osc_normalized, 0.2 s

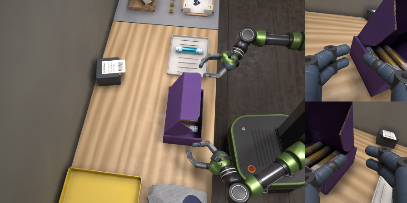R 502 -124 158, 94 27 -18, 32 -91 27, 29, tips 0 -24 145, 12 22 146, -12 23 147. L 582 233 123, 77 -58 -26, -55 -82 16, 20, tips 0 19 145, 12 -18 146, -12 -18 146. Base. Camera 717 606 1186, 1 -49 -87, -100 2 -3

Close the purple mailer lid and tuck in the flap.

[0.062, 0.012, 0.177, -0.215, 0.008, -0.010, 0.49, 0.000, -0.010, -0.001, 0.000, 0.010, 0.001, 0.000, 0.010, -0.002, 0.192, -0.037, -0.010, -0.009, 0.188, 0.029, 0.85, 0.000, -0.042, -0.022, 0.000, 0.030, -0.016, 0.000, 0.031, -0.016, 0.000, 0.000, 0.000]
